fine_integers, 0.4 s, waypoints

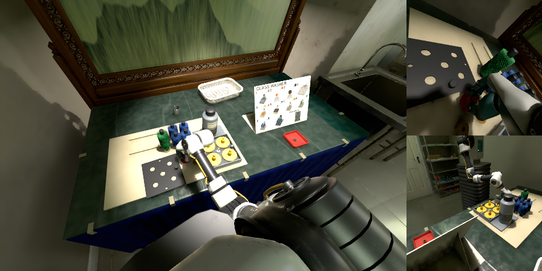R 487 -190 55, 0 0 -100, 85 53 0, 13, tips 15 32 124, 24 60 125, 6 61 125, -9 40 59, -21 39 54. Base. Head -32 49. Camera 64 -44 745, 55 -34 -76, -52 -85 1
48665,-18956,5473,15145,27499,-52,1323,1535,3246,12372,2393,6040,12515,616,6099,12475,-948,3983,5918,-2076,3924,5371,0,0,0,-5498,8510

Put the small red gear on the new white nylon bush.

47783,-21869,10804,16896,26445,-30,0,1628,4551,11963,2231,5247,12267,586,5534,12170,-952,4039,5749,-2086,4025,5134,-2,6,0,-5480,8502
